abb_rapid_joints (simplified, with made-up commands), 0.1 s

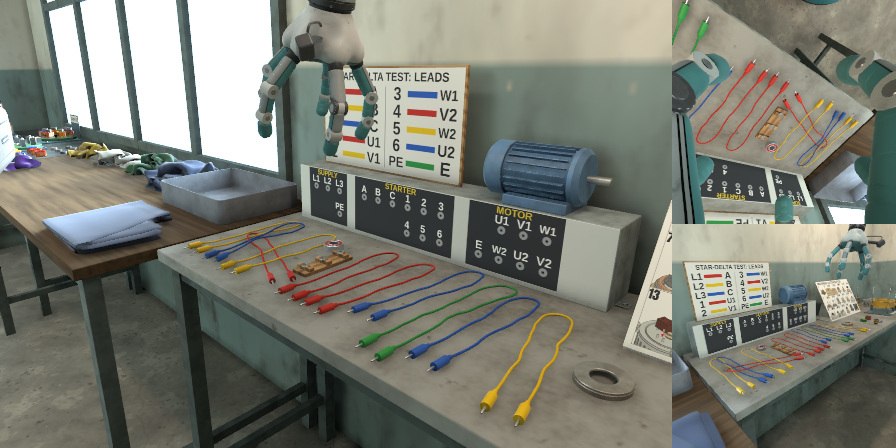R joints 11 22 103 18 64 -110, 552 -22 329, -9 30 -95, 2 95 30, 131, tips 0 -75 147, 69 -23 147, 43 59 147, -43 59 147, -69 -23 147. Torso joints 791. Camera 290 -667 403, 40 86 -31, 91 -42 -1
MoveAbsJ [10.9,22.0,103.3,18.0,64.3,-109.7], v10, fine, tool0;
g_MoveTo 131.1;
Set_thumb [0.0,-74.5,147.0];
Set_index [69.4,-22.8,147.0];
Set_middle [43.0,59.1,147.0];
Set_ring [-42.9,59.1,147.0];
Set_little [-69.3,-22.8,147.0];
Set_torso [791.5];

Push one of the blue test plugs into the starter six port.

MoveAbsJ [19.1,32.4,95.7,30.9,66.8,-128.4], v600, fine, tool0;
g_MoveTo 115.0;
Set_thumb [0.0,-68.5,147.0];
Set_index [59.3,-18.8,147.0];
Set_middle [37.0,50.1,147.0];
Set_ring [-36.9,50.1,147.0];
Set_little [-59.3,-18.8,147.0];
